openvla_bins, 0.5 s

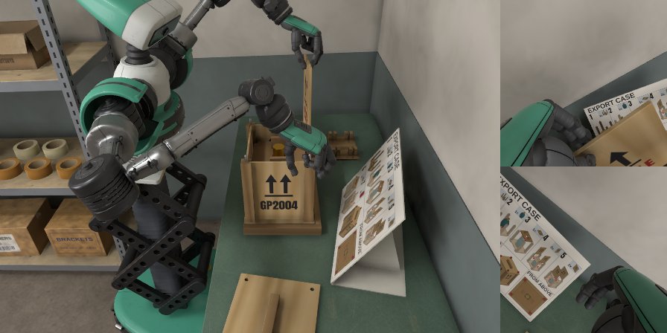R 126 9 892, 5 82 57, 100 -1 -9, 41, tips 15 19 124, 24 74 125, 6 74 126, -10 41 66, -21 40 59. L 159 -282 1121, 11 91 39, -99 7 11, 1, tips 15 -38 124, 23 -54 125, 7 -54 125, -10 -43 56, -22 -42 51. Base. Camera 899, -6 -82 -57

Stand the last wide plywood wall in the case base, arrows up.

128 128 128 128 128 128 109 128 128 128 128 128 128 128 128 128 128 128 128 128 128 128 127 133 134 127 136 132 0 128 128 128 128 128 128 128 128 128 128 128 128 128 128 128 128 128 128
